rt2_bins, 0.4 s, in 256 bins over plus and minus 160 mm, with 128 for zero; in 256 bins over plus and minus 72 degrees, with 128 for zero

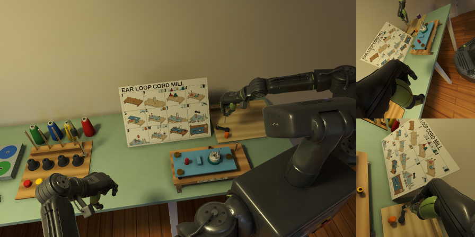R 517 -184 923, 5 4 -100, 88 47 6, 0, tips 14 40 124, 16 52 126, 7 45 63, -10 43 55, -22 42 50. L 332 432 996, -1 -1 -100, -40 92 0, 25, tips 15 -19 125, 15 -74 125, 7 -44 74, -10 -40 66, -21 -39 60. Base. Camera -144 405 1770, 63 -32 -71, -48 -88 -3

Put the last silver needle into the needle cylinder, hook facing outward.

0 82 181 143 129 128 155 255 129 129 127 128 128 128 128 128 128 128 128 128 128 128 128 128 128 128 128 128 128 189 128 128 128 128 128 128 128 128 128 128 128 128 128 128 128 128 128 128
